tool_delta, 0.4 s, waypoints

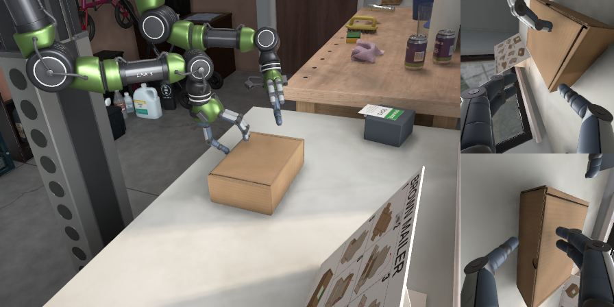R -30 522 996, 60 79 -13, 77 -61 -17, 60, tips 0 -39 146, 12 37 147, -12 38 147. L 97 462 1052, 2 39 -92, 8 92 39, 66, tips 0 42 145, 12 -41 147, -12 -41 147. Base. Camera 607, -4 49 87, 100 8 0

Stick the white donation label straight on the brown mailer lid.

R470507468495519482488t500508500i500494500m500494500 L448507466507479493474t500486500i500513500m500514500 B500500500
